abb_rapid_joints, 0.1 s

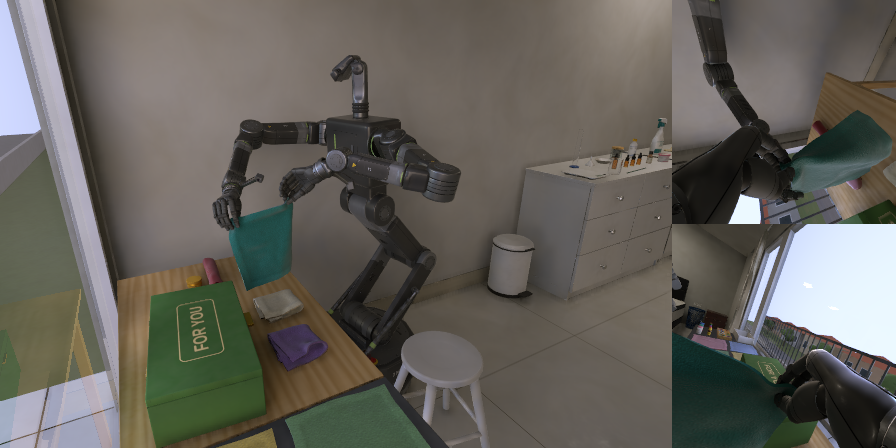R joints 97 15 -119 74 72 11 48, 591 115 976, 12 62 -77, 61 57 55, 0, tips 16 42 123, 23 55 126, 3 52 124, -13 48 122, -27 51 109. L joints 62 72 -56 132 85 -41 -60, 427 165 1040, 74 -13 -65, 17 98 0, 0, tips 20 -44 122, 20 -60 126, 4 -50 123, -13 -50 121, -28 -53 110. Torso joints 297. Base. Camera 1001 1274 1419, -53 -77 -35, -82 57 -1
T_ROB_R: MoveAbsJ [96.6,14.8,-119.3,74.2,71.5,10.5,48.1], vmax, fine, tool0;
T_ROB_R: g_MoveTo 0.0;
T_ROB_R: Set_thumb [15.9,42.3,123.3];
T_ROB_R: Set_index [23.2,55.2,125.6];
T_ROB_R: Set_middle [3.1,52.2,124.4];
T_ROB_R: Set_ring [-12.5,48.3,121.9];
T_ROB_R: Set_little [-27.5,50.6,109.0];
T_ROB_L: MoveAbsJ [62.3,71.9,-55.9,131.6,84.7,-41.4,-59.8], vmax, fine, tool0;
T_ROB_L: g_MoveTo 0.0;
T_ROB_L: Set_thumb [19.7,-44.1,121.9];
T_ROB_L: Set_index [20.4,-60.4,126.3];
T_ROB_L: Set_middle [4.4,-50.1,122.6];
T_ROB_L: Set_ring [-12.5,-50.1,121.4];
T_ROB_L: Set_little [-27.6,-52.6,109.5];
Set_torso [297.1];
Set_base [0.0,0.0,0.0];

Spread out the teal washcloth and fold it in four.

T_ROB_R: MoveAbsJ [105.1,9.1,-130.6,73.1,66.3,12.5,59.8], vmax, fine, tool0;
T_ROB_R: Set_thumb [19.2,69.0,110.1];
T_ROB_R: Set_index [19.9,38.0,118.1];
T_ROB_R: Set_middle [4.4,45.8,121.3];
T_ROB_R: Set_ring [-12.6,48.7,121.9];
T_ROB_R: Set_little [-27.4,50.5,109.0];
T_ROB_L: MoveAbsJ [60.1,73.3,-56.7,133.1,83.0,-38.8,-60.2], vmax, fine, tool0;
T_ROB_L: Set_thumb [19.0,-66.1,110.4];
T_ROB_L: Set_index [19.8,-39.5,117.9];
T_ROB_L: Set_middle [4.6,-48.2,121.5];
T_ROB_L: Set_ring [-12.6,-50.1,121.4];
T_ROB_L: Set_little [-27.5,-53.0,109.5];
